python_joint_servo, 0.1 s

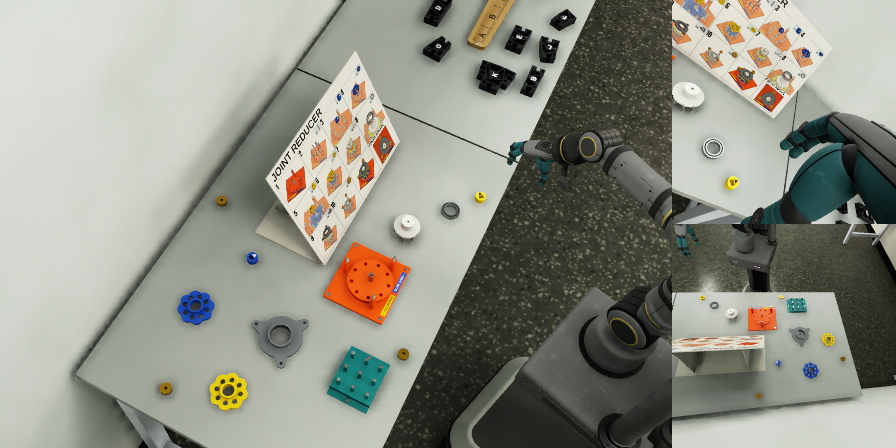R joints 9 -14 -10 114 13 45 -26, 431 -89 255, 0 0 -100, 100 0 0, 71, tips 13 -2 105, 18 80 106, 3 81 105. Torso joints 535. Base. Camera 128 914 1598, 32 -39 -86, -72 -69 4
arm.servo_j([0.155, -0.239, -0.181, 1.997, 0.232, 0.778, -0.459])
arm.gripper.move(0.071)
arm.move_thumb(0.013, -0.002, 0.105)
arm.move_index(0.018, 0.080, 0.106)
arm.move_middle(0.003, 0.081, 0.105)
torso.move(0.535)
base.move(0.000, 0.000, 0.000)

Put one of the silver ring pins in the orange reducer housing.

arm.servo_j([0.151, -0.225, -0.178, 2.007, 0.236, 0.753, -0.460])
arm.gripper.move(0.051)
arm.move_thumb(0.013, 0.009, 0.105)
arm.move_index(0.018, 0.069, 0.106)
arm.move_middle(0.003, 0.070, 0.105)
